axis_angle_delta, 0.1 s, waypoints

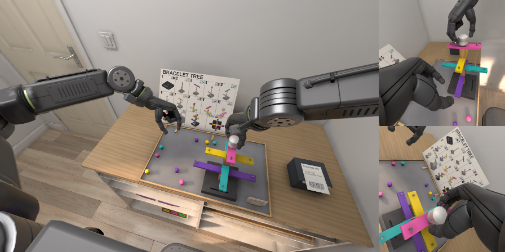R 433 -38 309, -12 -9 -99, 86 48 -15, 36, tips 13 14 104, 20 63 105, 5 63 105, -8 35 47, -18 35 43. L 435 160 299, -38 -32 -87, -64 77 -1, 17, tips 13 -19 105, 13 -61 106, 5 -36 62, -8 -34 56, -18 -33 50. Base. Camera 130 21 674, 65 17 -74, 26 -97 0

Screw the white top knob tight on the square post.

right position: 0.1 0.1 0.2; rotation: -0.01 0.04 1.00 42.4; gripper: 4.0; thumb: 0.0 -0.1 0.0; index: 0.0 0.2 0.0; middle: 0.0 0.3 0.0; ring: 0.0 0.0 0.5; little: 0.1 -0.2 0.6
left position: 0.0 0.0 0.0; thumb: 0.0 0.0 0.0; index: 0.0 0.0 0.0; middle: 0.0 0.0 0.0; ring: 0.0 0.0 0.0; little: 0.0 0.0 0.0
base: 0.0 0.0 0.0
